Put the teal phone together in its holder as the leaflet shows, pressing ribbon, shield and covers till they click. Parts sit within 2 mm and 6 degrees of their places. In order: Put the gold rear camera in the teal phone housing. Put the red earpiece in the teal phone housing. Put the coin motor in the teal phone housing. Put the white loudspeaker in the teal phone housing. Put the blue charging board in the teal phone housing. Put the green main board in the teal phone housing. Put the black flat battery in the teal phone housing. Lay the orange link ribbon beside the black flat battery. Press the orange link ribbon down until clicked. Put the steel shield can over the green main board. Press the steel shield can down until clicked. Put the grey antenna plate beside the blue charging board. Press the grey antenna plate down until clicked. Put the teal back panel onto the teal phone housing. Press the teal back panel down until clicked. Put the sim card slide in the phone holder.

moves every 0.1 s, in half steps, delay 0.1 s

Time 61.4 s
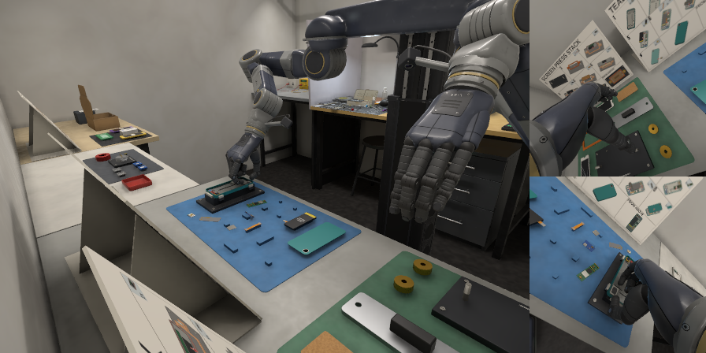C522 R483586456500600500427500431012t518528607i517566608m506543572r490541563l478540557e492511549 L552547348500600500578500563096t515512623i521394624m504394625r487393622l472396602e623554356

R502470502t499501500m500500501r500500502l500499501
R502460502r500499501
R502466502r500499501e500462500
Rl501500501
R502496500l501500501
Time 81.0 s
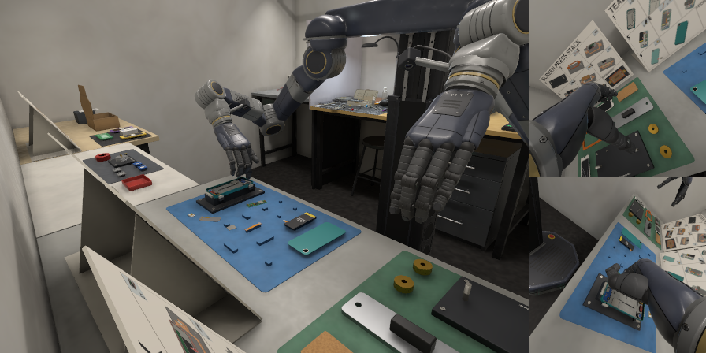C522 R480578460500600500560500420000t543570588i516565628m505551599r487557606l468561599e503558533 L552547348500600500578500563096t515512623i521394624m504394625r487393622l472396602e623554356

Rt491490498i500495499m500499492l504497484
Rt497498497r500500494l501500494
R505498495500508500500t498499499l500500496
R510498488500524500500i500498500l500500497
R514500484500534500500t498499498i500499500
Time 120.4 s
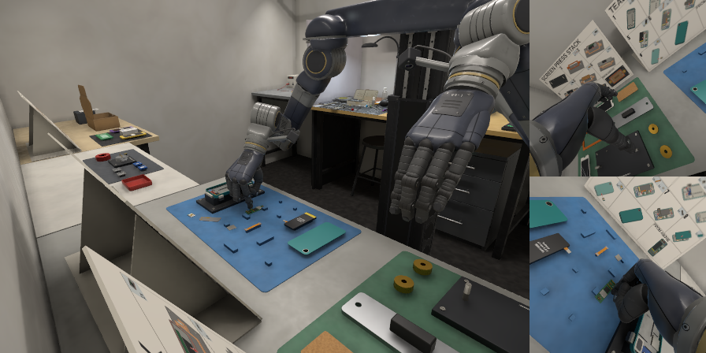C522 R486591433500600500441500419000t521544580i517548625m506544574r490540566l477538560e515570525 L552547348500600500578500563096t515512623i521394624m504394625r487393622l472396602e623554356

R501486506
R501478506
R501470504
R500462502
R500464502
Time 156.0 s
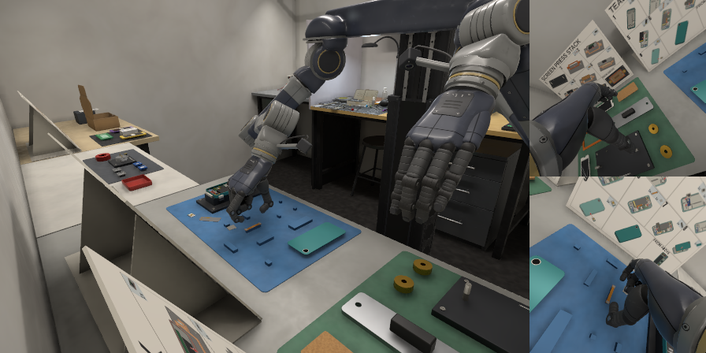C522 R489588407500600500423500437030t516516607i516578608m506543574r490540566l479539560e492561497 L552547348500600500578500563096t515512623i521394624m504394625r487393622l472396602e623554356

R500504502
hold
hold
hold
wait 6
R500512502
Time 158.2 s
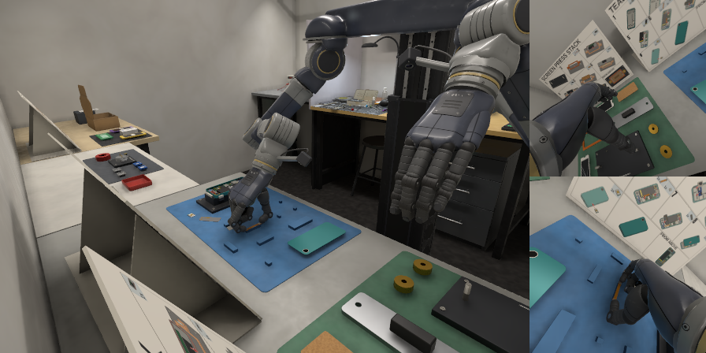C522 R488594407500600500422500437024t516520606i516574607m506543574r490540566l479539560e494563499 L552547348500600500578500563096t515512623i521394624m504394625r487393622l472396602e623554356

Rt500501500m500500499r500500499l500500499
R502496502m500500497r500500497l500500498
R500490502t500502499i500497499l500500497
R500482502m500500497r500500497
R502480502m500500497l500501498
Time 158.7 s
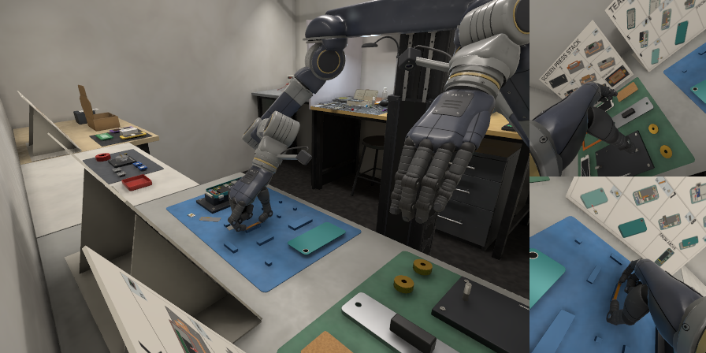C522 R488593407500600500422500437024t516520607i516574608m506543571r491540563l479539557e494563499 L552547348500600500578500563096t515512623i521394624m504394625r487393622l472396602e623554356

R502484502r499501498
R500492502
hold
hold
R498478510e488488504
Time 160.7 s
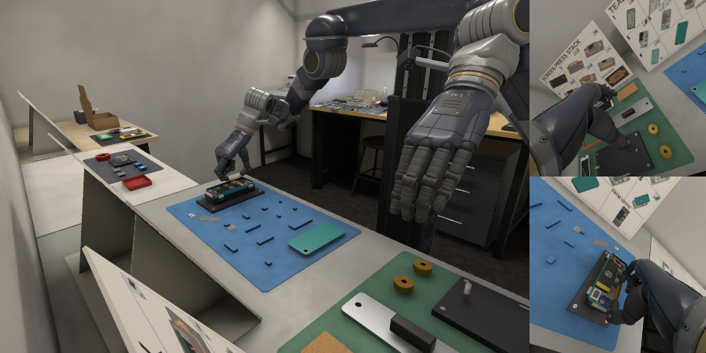C522 R474584458499600502421500438024t516520607i516574608m506543569r490541561l478540556e517557545 L552547348500600500578500563096t515512623i521394624m504394625r487393622l472396602e623554356

R500502502
hold
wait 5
R502502502
R504504501
R504506499498500500500
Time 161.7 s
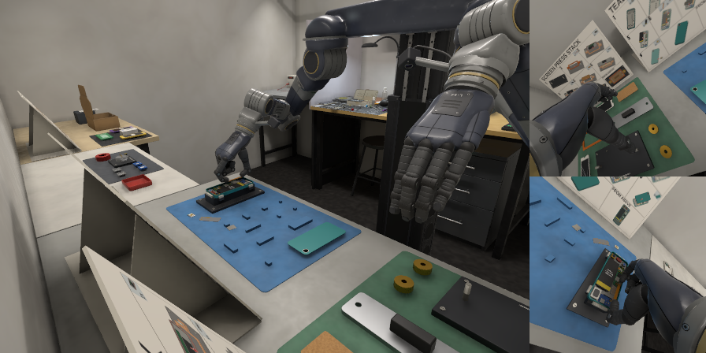C522 R474585459499600502421500439024t516520607i516574608m506543569r490541561l478540556e518557546 L552547348500600500578500563096t515512623i521394624m504394625r487393622l472396602e623554356

R502504500
hold
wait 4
Rt500501500i500498500
Rt501500500i500499500
Rt498498500i500502500
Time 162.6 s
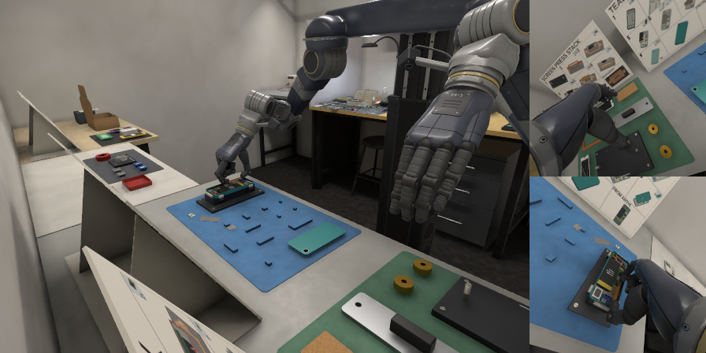C522 R474586458499600501421500438024t516520607i516574608m506543569r490541561l478540556e519557546 L552547348500600500578500563096t515512623i521394624m504394625r487393622l472396602e623554356

Rt498497501i500503500
Rt499497501i499505500m500500501r500500501
Rt501498500m500500503r500500502l500500502
Rm500500504l501499503
Rm500500504r500500502
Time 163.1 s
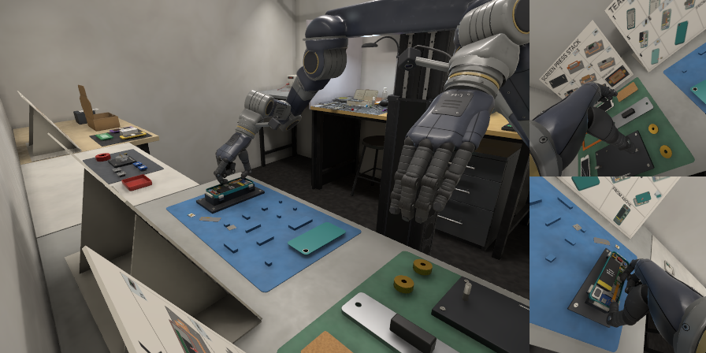C522 R474586458499600501421500438030t516516607i516578608m506543570r490541562l478540557e519557546 L552547348500600500578500563096t515512623i521394624m504394625r487393622l472396602e623554356

Rr500500502l501499502
Rr500500502
Rm500500501l500500501
Rr500499501
hold
R502494502
R502482502
R502470500
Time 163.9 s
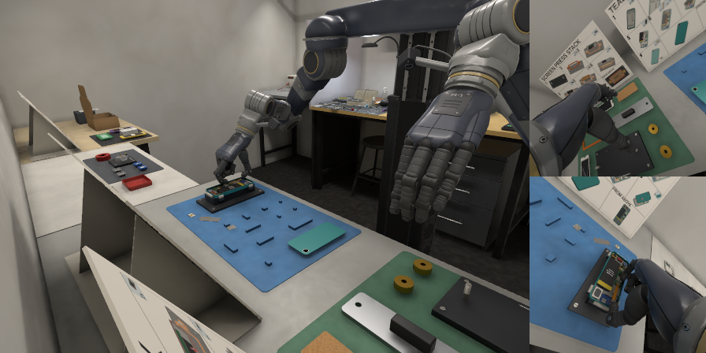C522 R474585459499600501421500438030t516516607i516579608m506543574r490540566l479539560e519557546 L552547348500600500578500563096t515512623i521394624m504394625r487393622l472396602e623554356

R502462500
R502466502
R502482502
hold
hold
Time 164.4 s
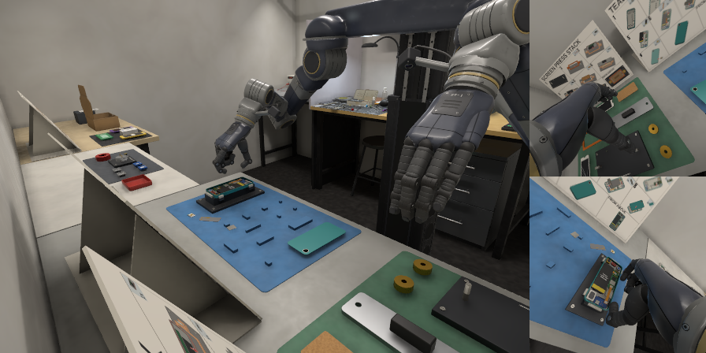C522 R475578459499600501421500438030t516516607i516579608m506543574r490540566l479539560e514556545 L552547348500600500578500563096t515512623i521394624m504394625r487393622l472396602e623554356

R491506495502500498500t500504500i501496500
R482512488501498496500t501512500i502488500
R484520490501498494500
R491524495501498494500t501507500i500495500
R498522498t500502498i500497498m500500499r500500499l500500499
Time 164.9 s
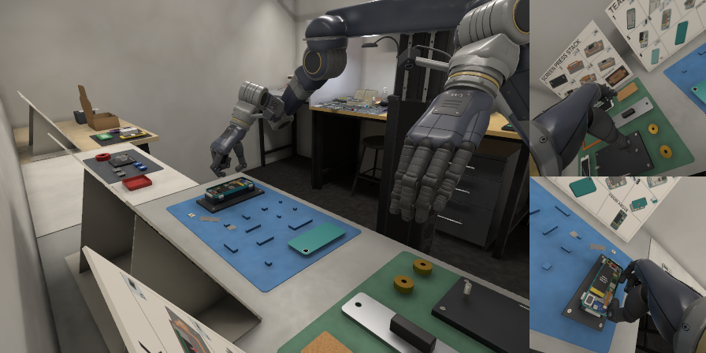C522 R472580457502600502422503438016t517525607i517569608m506543574r490540566l479539560e512556543 L552547348500600500578500563096t515512623i521394624m504394625r487393622l472396602e623554356

R500518500t499494500i500497500m500501500r500500501l501500500
R500512500t500499500
R500510502t500502501m500500501r500500501l500500501
R500508502t501504500
R502508502t501504498i501496498r500500499l500500499
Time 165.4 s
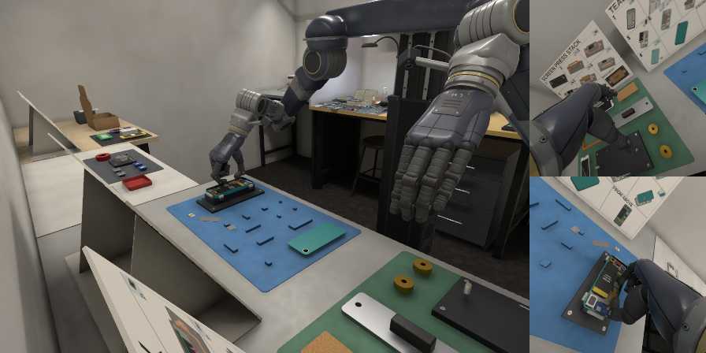C522 R471585456503600503422504437015t517525607i517565608m506544574r490540566l479539560e513557543 L552546348500600500578500563096t515512623i521394624m504394625r487393622l472396602e623554356

R502510500t501510496i502489495m500500497r500500497l500500497
R502510500t500502499i500497499m500500499r500500499l501500500
R502510502t500499501i499504502m500500501r500500501
R500512502t500495502i499508503m500500502
R500516502t500495503i498509504
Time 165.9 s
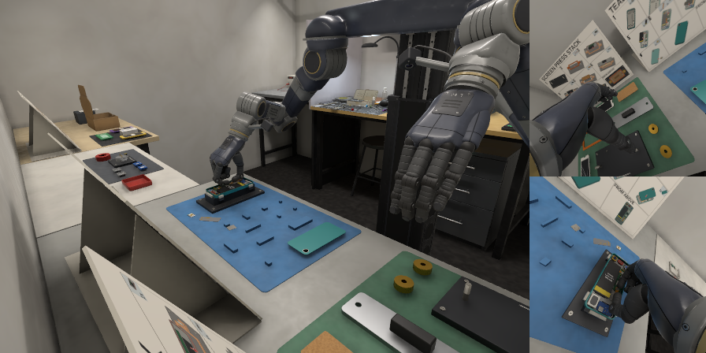C522 R471587456503600502422504437003t518533604i519559605m506543573r490540565l479539559e515558543 L552546348500600500578500563096t515512623i521394624m504394625r487393622l472396602e623554356

R500520502t500494504i498508504
R501522504t500494504i498509505
R501524504t500493504i498509505
Ri498509506
Rt500493505i498510506
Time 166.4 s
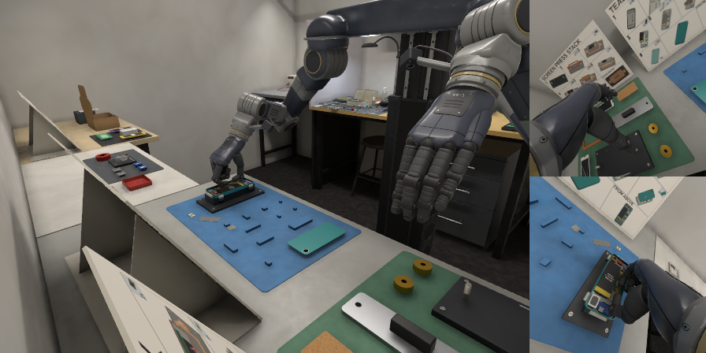C522 R471587456502600501422502437006t517532603i518562605m506543574r490540566l479539560e515558543 L553547348500600500578500563096t515512623i521394624m504394625r487393622l472396602e623554356

Rt500492505
Ri497511507
R501518504t500492506
R503510506t501492505
R501500504i498511507e490492501
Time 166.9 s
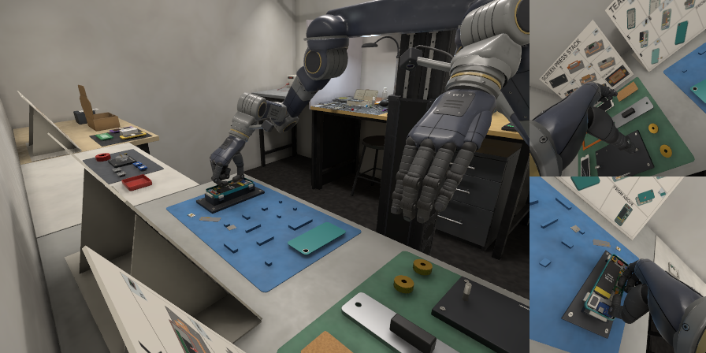C522 R471587456502600501422502437008t517530605i518563606m506543574r490540566l479539560e515558543 L553547348500600500578500563096t515512623i521394624m504394625r487393622l472396602e623554356

R499490504
R499482504i498508504
R502474502t500504498i499504501
R504470501t500506497i501495497
R502474502i502492496
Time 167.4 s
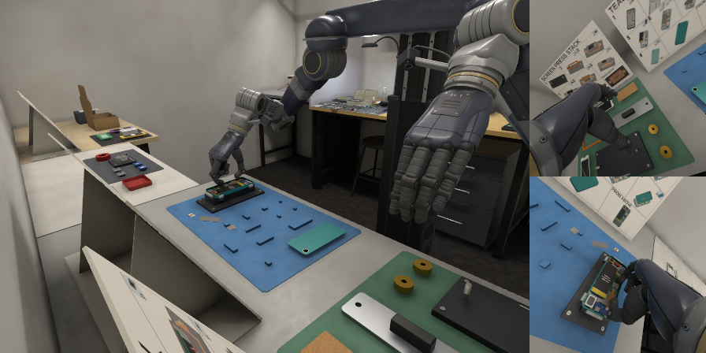C522 R471583456503600502422504437020t518523609i516574613m506543574r490540566l479539560e512556543 L552547348500600500578500563096t515512623i521394624m504394625r487393622l472396602e623554356

R502482502i502492496
R500490500t500501499
R500494500i500498499
hold
R502500502t500500501
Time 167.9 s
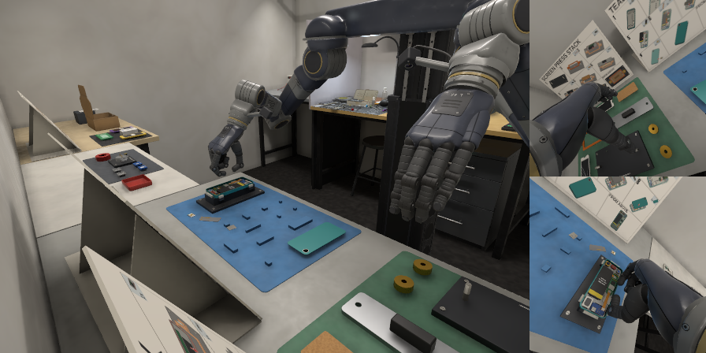C522 R471579456503600502422504437010t518529606i518565608m506543574r490540566l479539560e509555542 L552546348500600500578500563096t515512623i521394624m504394625r487393622l472396602e623554356

hold
hold
hold
R504500475500502500500t500499500i500501500
R506498445500504502500
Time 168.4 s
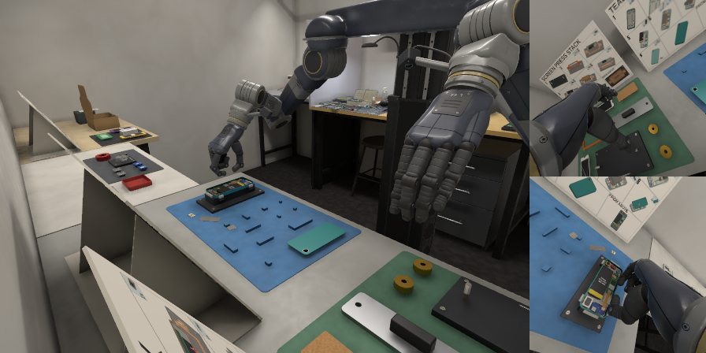C522 R471579456503600503422504438010t518529607i518565608m506543574r490540566l479539560e509555543 L552546348500600500578500563096t515512623i521394624m504394625r487393622l472396602e623554356

R509498422498506502500
R511500407498508502500e435502417
R512500401498508502500e433496405
R513500397498508502500e442494397
R513504397498508502500e456494395
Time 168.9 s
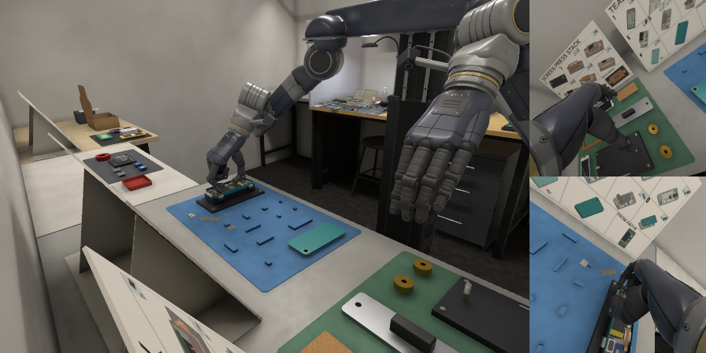C522 R473579432502600502418503443011t518528607i518566608m506543574r490540566l479539560e494556523 L552547348500600500578500563096t515512623i521394624m504394625r487393622l472396602e623554356

R512510401499508504500e469494399
R511532422497506505500e489504429
R509550448496506503500
R504546475
R501532494
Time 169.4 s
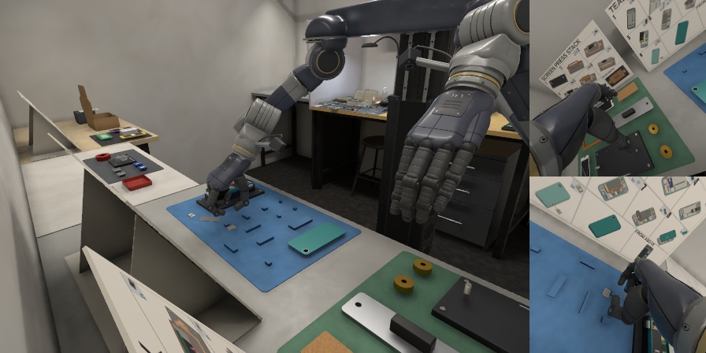C522 R475586411500600501415500448011t518528607i518566608m506543574r490540566l479539560e487556500 L552547348500600500578500563096t515512623i521394624m504394625r487393622l472396602e623554356

R500518502
R500508502
R500504502
hold
hold
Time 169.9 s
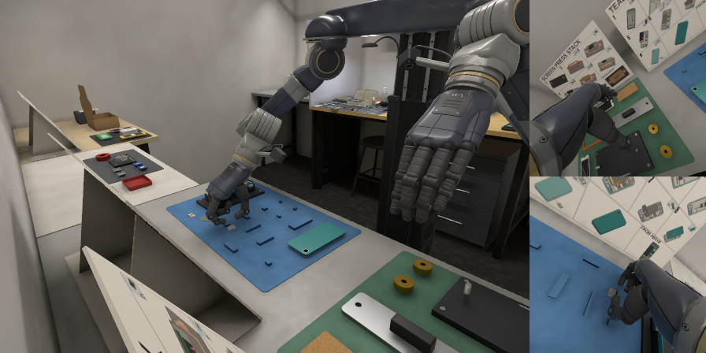C522 R475591410500600500414500448011t518528607i518566608m506543574r490540566l479539560e489558500 L552547348500600500578500563096t515512623i521394624m504394625r487393622l472396602e623554356

R502498502
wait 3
R500514502
R500528502500502500500
R500526502
R500516502
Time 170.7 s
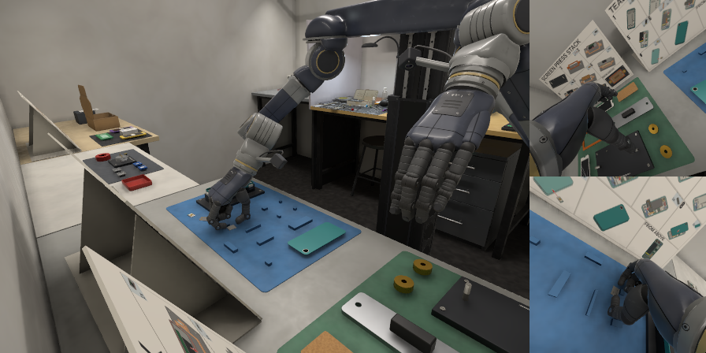C522 R476595410500600500414500449011t518528607i518566608m506543574r490540566l479539560e490559501 L552547348500600500578500563096t515512623i521394624m504394625r487393622l472396602e623554356

hold
hold
Rt500504499i500496500
R502500502t500505500
Ri501495500
Ri501495500
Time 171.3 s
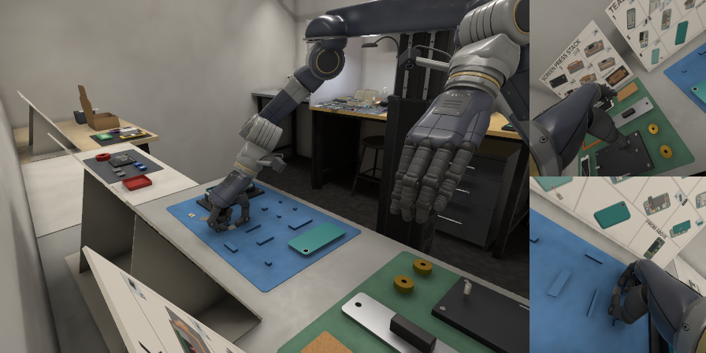C522 R475596410500600500414500449008t518531606i518564607m506543574r490540566l479539560e491560501 L552547348500600500578500563096t515512623i521394624m504394625r487393622l472396602e623554356

hold
Rt500498499i500499499
Rt500499499i500499499m500500497r500500498l500500498
Rt500501498i500498499r500500497
Rt500502499m500500497l500500497
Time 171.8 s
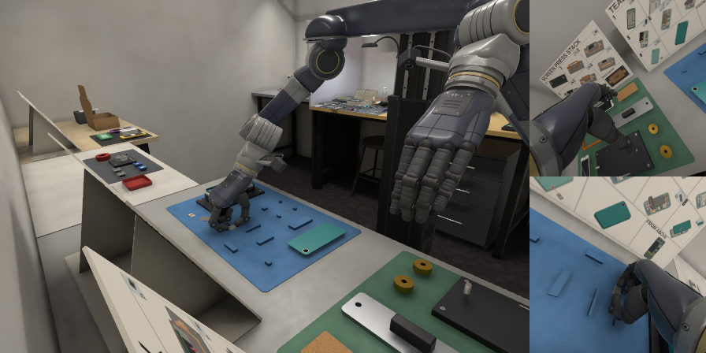C522 R476596410500600500414500449006t518532606i518561607m506543574r490540566l479539560e491560501 L552547348500600500578500563096t515512623i521394624m504394625r487393622l472396602e623554356

Ri500498500m500500497r500500497
Rr500501498l500501498
Rm500500498r500501498l500501498
hold
hold
hold
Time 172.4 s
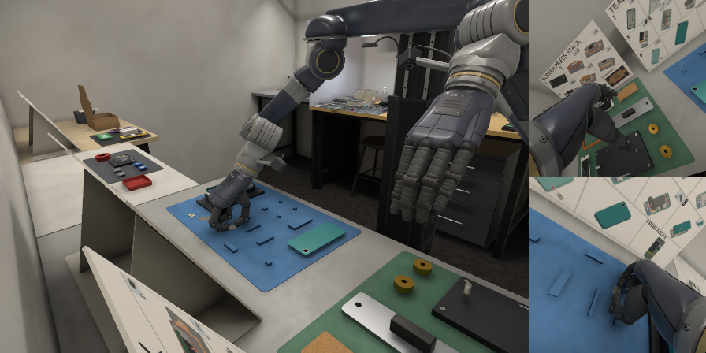C522 R476596410500600500414500449005t518532606i518561608m506543569r490541561l478540555e491560501 L552547348500600500578500563096t515512623i521394624m504394625r487393622l472396602e623554356

R500498502
R502492502
R504486499
R504482497e489488492
R503484495
R504490497
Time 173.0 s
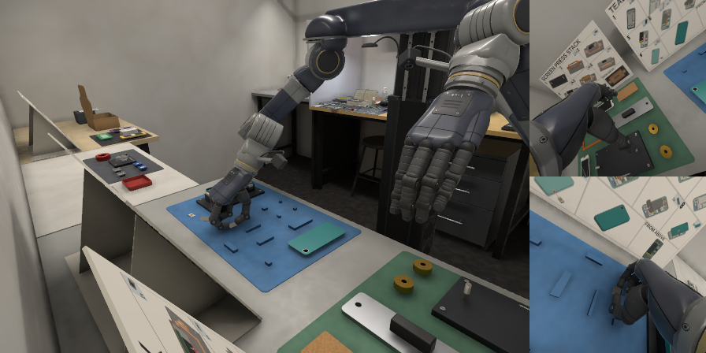C522 R476593410500600500414500449005t518532606i518561608m506543569r490541561l478540555e490559500 L552547348500600500578500563096t515512623i521394624m504394625r487393622l472396602e623554356

hold
R500498502
hold
R501496504
R499476508
R494454517500498500500
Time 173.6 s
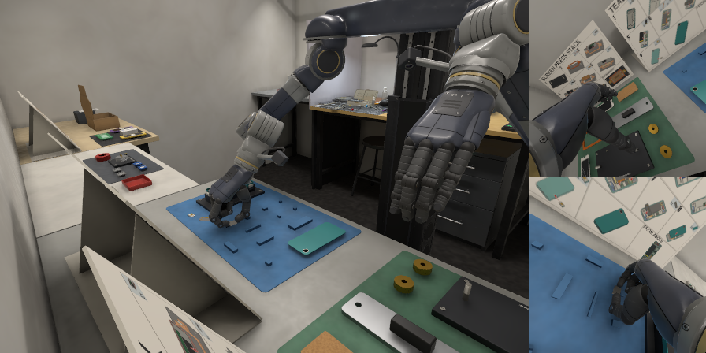C522 R476592409500600500414500449005t518532606i518561608m506543569r490541561l478540555e489558500 L552547348500600500578500563096t515512623i521394624m504394625r487393622l472396602e623554356

R486454542500496500500i501497498r500501499
R478464568500494500500e501492564
R472480587500494500500e515496585
R469494593500496500500e530502593
R469500593500496500500e542502593
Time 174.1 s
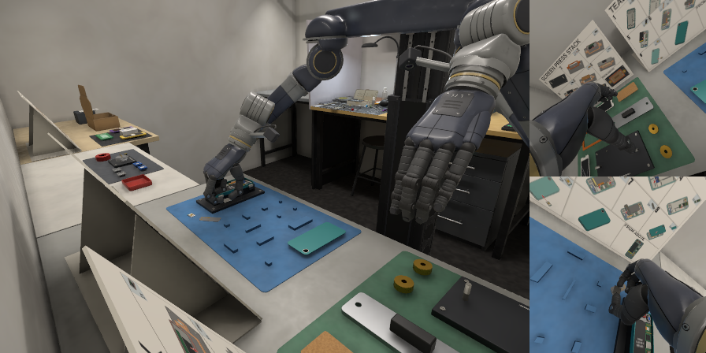C522 R472583420500600500416500446005t518532606i518561607m506543569r490541560l478540555e490556512 L552547348500600500578500563096t515512623i521394624m504394625r487393622l472396602e623554356

R469500592500494500500e545498588
R474502583e546496576
R478504568500496500500
R487506546
R492508527
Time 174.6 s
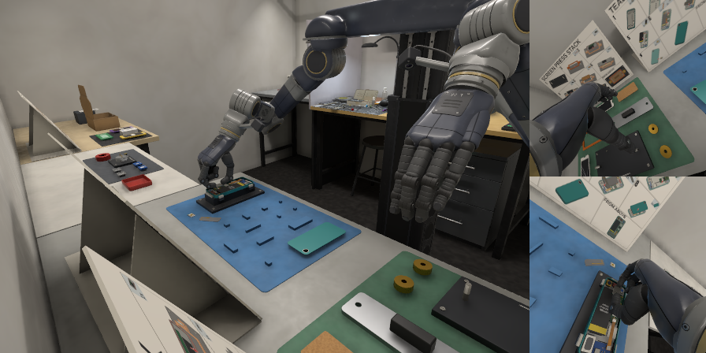C522 R464583446500600499418499442005t518532606i519561607m506543569r490542560l478540555e502556535 L552546348500600500578500563096t515512623i521394624m504394625r487393622l472396602e623554356

R498508510
R501506504502500500500
R500502502
R500500502
hold
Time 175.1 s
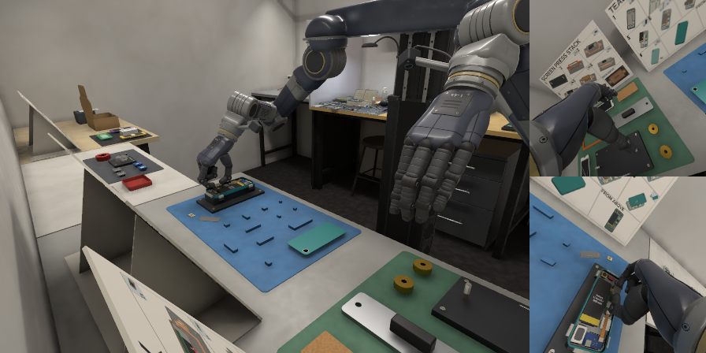C522 R463585449500600500419500442005t518532606i519561607m506543569r490542560l478540555e505556537 L552547348500600500578500563096t515512623i521394624m504394625r487393622l472396602e623554356

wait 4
R502502500
R502504500500498500500
R502506502
R500504502
hold
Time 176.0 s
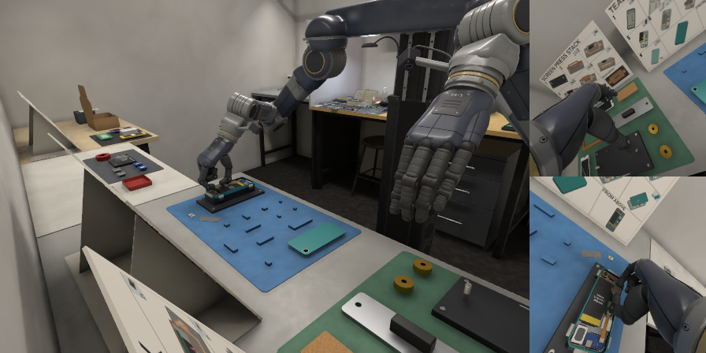C522 R463586449500600500419500441005t518532606i519561607m506543569r490542560l478540555e506556537 L552547348500600500578500563096t515512623i521394624m504394625r487393622l472396602e623554356

hold
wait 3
Rt500501500i500498499
Rt500501500i500499500
Rt500498500i500502500
Rt500497500i500503500
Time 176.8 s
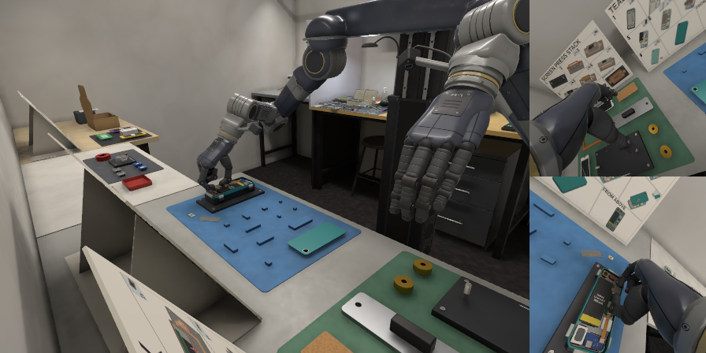C522 R463586449500600500419500441005t518532607i518561607m506543569r490542560l478540555e506557537 L552547348500600500578500563096t515512623i521394624m504394625r487393622l472396602e623554356

Ri500504500
Ri499502500m500500503r500500502l500500502
Ri499501500m500500504
Rm500500504
Rm500500503r500500502l500500502
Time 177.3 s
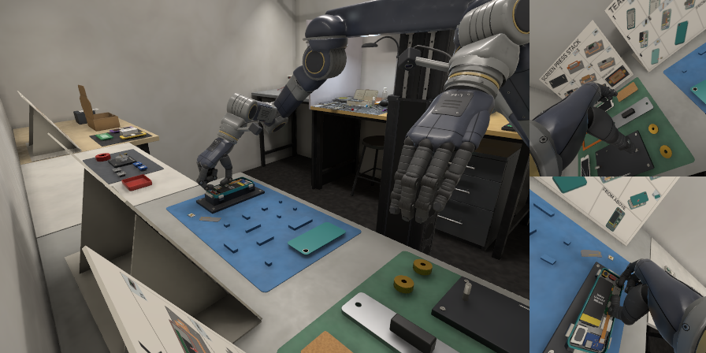C522 R462586449500600500419500441010t518529607i518565607m506543570r490541561l478540556e506557537 L552547348500600500578500563096t515512623i521394624m504394625r487393622l472396602e623554356

hold
Rr500500502
R502494502
R502482502r500499501l501499501
R502468500r500499501
R502460500r500499501
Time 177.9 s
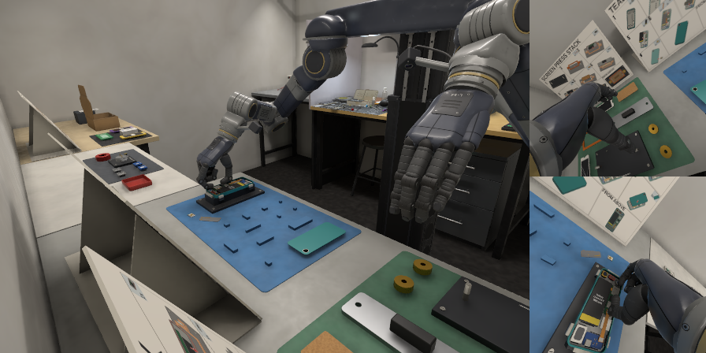C522 R463584449500600500419500441010t518529607i518565607m506543574r490541565l478540558e505556537 L552547348500600500578500563096t515512623i521394624m504394625r487393622l472396602e623554356

R502466500
Rr500500501
R502496502
hold
hold
R500518502498496500500t500505500i501495500
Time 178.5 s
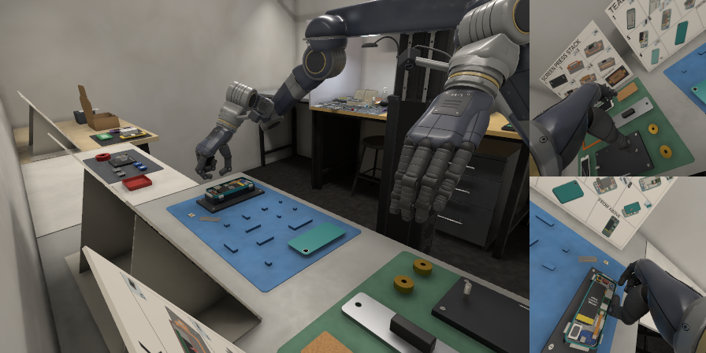C522 R463578449500600500419500441010t518529607i518565607m506543574r490540566l479539559e502554537 L552547348500600500578500563096t515512623i521394624m504394625r487393622l472396602e623554356

R500534502498492500500e518508510
R500532502500494500500e511504508
R500522502500496500500i500496500
R500514502t500501500
R502510502t500501500
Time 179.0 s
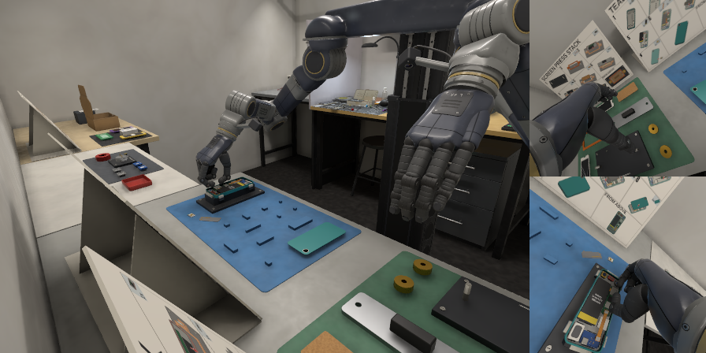C522 R462585449500600500422500438003t518534607i518560608m506543574r490540566l479539559e505555539 L552546348500600500578500563096t515512623i521394624m504394625r487393622l472396602e623554356

R502508500t500500499i500498499
R502508500t500506496i501493496m500500498r500500498l500500499
R502512502t501511494i502488494m500500497r500500497l500500497
R502514502t501512494i502488494m500500497l501500497
R502514502t501508497i501494498m500500497r500500497
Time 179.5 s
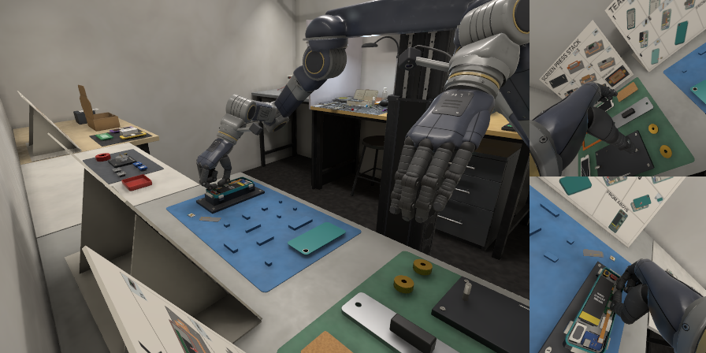C522 R462587449500600499422499437000t518537604i519555605m506543573r490540565l479539559e507556539 L552546348500600500578500563096t515512623i521394624m504394625r487393622l472396602e623554356

R502516502t501504499i501497500m500500497r500500497l501501498
R502518502t500502500i499499501m500500497l500500498
R500520502t500500501i499501502m500500497r500500497l500500498
Rt500499502i499502503m500500497l500500498
Rt500498503i499504504m500500497r500501497l500501498
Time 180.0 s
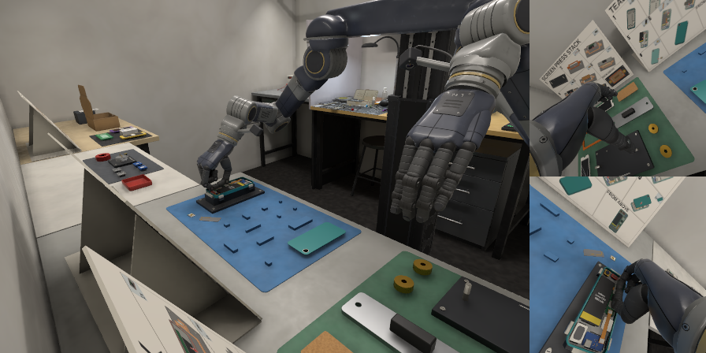C522 R463587449499600498422498437000t518540602i520551603m506543568r491540560l479539554e507557539 L553546348500600500578500563096t515512623i521394624m504394625r487393622l472396602e623554356

Rt500497503m500501499r499501499l500501499
R501518504i498505504m500501501r499501500l500501501
R501512504t500496504m500500503r500500502l500500502
R501504504m500500504r500500503l500499503
R498494502r500500503
R500484502m500500503
